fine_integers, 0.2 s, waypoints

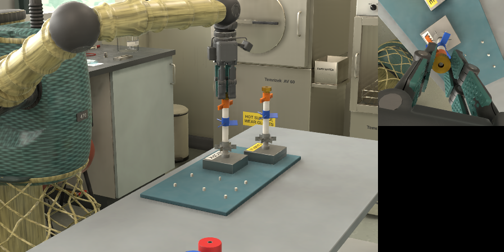R 689 13 240, 1 1 -100, 55 -84 0, 24. Camera 1335 -1635 627, -41 87 -27, 91 42 -1
68851,1302,24043,-30077,-8959,-138,2359

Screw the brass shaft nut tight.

68777,1246,24021,-30154,-8706,-123,4504
